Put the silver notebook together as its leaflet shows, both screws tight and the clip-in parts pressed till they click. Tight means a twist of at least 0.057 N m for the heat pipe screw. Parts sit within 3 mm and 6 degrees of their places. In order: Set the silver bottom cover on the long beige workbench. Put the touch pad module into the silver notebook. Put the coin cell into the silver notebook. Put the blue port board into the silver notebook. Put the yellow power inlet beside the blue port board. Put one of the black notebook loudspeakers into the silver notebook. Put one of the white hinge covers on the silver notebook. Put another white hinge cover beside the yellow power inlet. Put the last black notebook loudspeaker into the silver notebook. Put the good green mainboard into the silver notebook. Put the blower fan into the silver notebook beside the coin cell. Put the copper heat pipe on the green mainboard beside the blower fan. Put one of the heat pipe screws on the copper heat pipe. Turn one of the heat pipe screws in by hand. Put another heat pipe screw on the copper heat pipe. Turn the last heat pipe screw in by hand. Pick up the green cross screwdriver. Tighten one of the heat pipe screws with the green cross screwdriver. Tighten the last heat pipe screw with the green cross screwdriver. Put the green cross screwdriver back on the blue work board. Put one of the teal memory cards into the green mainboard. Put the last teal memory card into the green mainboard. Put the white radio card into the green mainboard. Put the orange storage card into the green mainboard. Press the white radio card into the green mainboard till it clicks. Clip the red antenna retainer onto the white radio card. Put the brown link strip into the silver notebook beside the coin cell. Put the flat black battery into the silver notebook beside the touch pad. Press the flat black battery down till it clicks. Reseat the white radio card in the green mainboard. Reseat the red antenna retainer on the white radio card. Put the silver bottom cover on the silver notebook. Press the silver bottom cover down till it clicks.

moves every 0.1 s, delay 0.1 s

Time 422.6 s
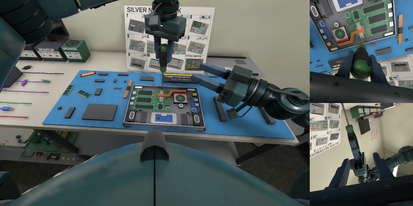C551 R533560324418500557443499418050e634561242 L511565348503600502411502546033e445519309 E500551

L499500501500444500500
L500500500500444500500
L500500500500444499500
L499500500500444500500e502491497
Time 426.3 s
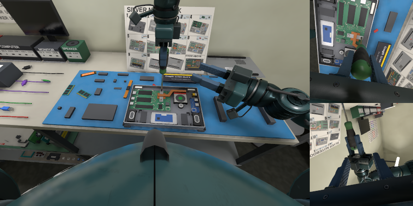C551 R533560324418500557443499418050e634561242 L512568348501600499528500596033e453502302 E500552

L499504499500550500500
L500503499499550500500
L500504500499550500500
L500504500499551500500
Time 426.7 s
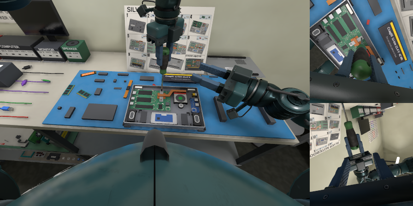C551 R533560324418500557443499418050e634561242 L512568348500600499586500552033e451506304 E500552

L500504500500551500500e498506503
L500504499500548500500
L500504500500530500500
L500504500500512500500
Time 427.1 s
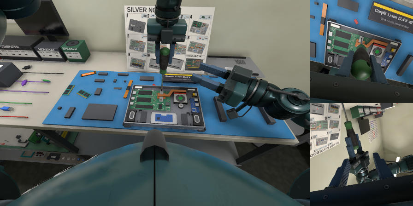C551 R533560324418500557443499418050e634561242 L512568347499600500599501486033e450508305 E500552

L500504500500504500500
hold
L500503501
L500500501
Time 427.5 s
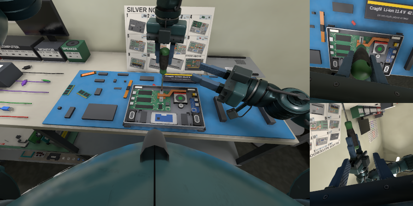C551 R533560324418500557443499418050e634561242 L511568347499600500598501482033e450508305 E500552

L500496500
L500492500
L500488499500502500500
L504481495500507500500
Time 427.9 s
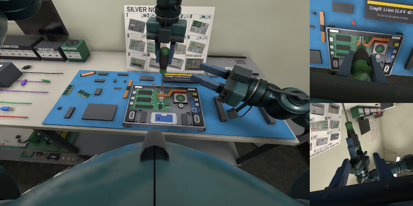C551 R533560324418500557443499418050e634561241 L511567347499600499598500481033e450507305 E500552

L510476488500513500500
L519475478499518499500
L524477469497520498500
L529483464497517497500
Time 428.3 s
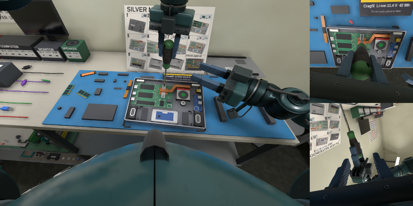C551 R533560324418500557443499418050e634561241 L515559343497600502594503466034e452504303 E500552

L526490467498513498500
L520495474499510500500
L516497480500508500500
L509499489500504500500
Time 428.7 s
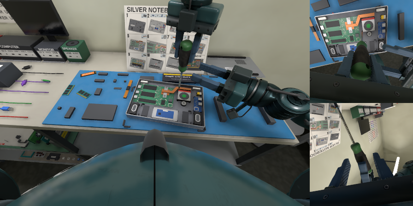C551 R533560324418500557443499418050e634561242 L526554328499600499584500445033e457500300 E500552

hold
hold
hold
R494500504
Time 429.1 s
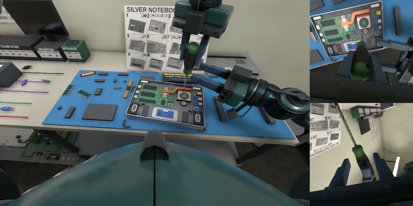C551 R533560324418500557443499418050e634561242 L528554326499600499582500443033e458500300 E500552

R487500508
R485499510
R487500508
R490501507
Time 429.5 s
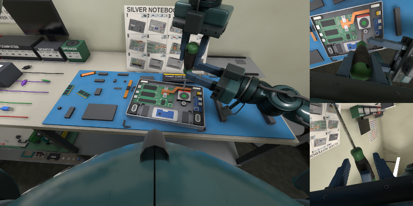C551 R529560327418500557443499418050e633559249 L528554327499600499583500444033e458500300 E500552

Re499491511
R498500501500500499462e501491505
hold
hold
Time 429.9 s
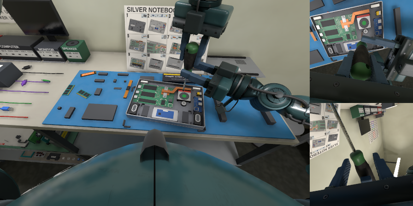C551 R526560329418500557443500418041e632556254 L528554327499600499583500444033e458500300 E500552

hold
hold
hold
L500499501501501499517
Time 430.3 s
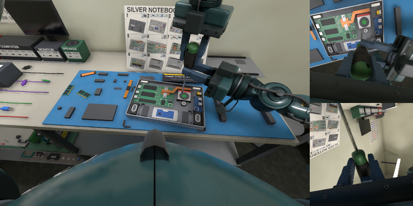C551 R526560329418501557443500418029e633555254 L528554326499600498583500444033e458501300 E500552

hold
hold
hold
L500499499
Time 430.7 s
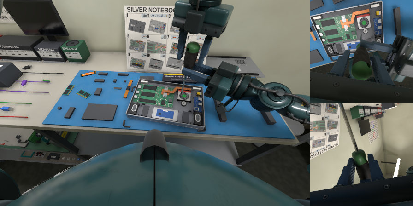C551 R526560329418501557443500418028e633556254 L528554327500600499583500444050e458500300 E500552

L500494499
L500488500
L500482500
L498477500
